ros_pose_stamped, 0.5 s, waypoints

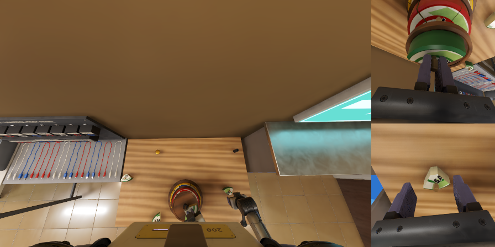R 52 -310 969, 0 0 -100, -20 98 0, 64. L 17 -28 1139, 27 15 -95, -50 86 0, 12. Base. Head 0 69. Camera 216 0 1878, 36 0 -93, 0 -100 0
right_pose: {position: {x: 0.0523, y: -0.3102, z: 0.9687}, orientation: {x: 0.102, y: -0.995, z: -0.001, w: 0.000}}
right_gripper: {position: 0.0638}
left_pose: {position: {x: 0.0165, y: -0.0282, z: 1.1394}, orientation: {x: -0.258, y: 0.953, z: 0.040, w: 0.153}}
left_gripper: {position: 0.0117}
base: {forward: 0.0000, left: 0.0000, turn_left: 0.000}
head: {pan: -0.001, tilt: 1.200}

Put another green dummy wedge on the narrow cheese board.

right_pose: {position: {x: 0.0524, y: -0.3100, z: 0.9688}, orientation: {x: 0.102, y: -0.995, z: -0.001, w: 0.000}}
left_pose: {position: {x: 0.0140, y: -0.0298, z: 1.1466}, orientation: {x: -0.258, y: 0.953, z: 0.039, w: 0.153}}
left_gripper: {position: 0.0267}
base: {forward: 0.0000, left: -0.0001, turn_left: 0.000}
head: {pan: -0.003, tilt: 1.200}
